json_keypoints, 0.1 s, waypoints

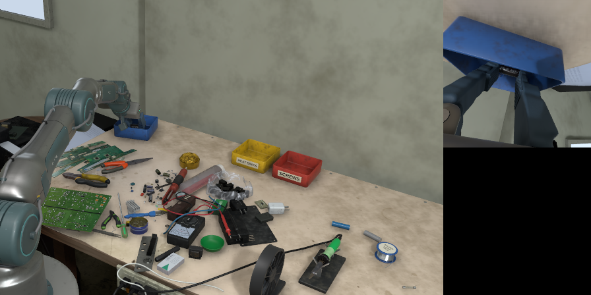R 387 860 769, 29 60 -75, -90 44 1, 33. Camera 188 -929 1590, 26 85 -45, 96 -27 6
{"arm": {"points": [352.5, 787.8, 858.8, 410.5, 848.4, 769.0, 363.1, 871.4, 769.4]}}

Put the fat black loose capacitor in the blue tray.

{"arm": {"points": [352.0, 788.3, 852.9, 414.8, 846.7, 763.3, 358.3, 874.1, 763.5]}}
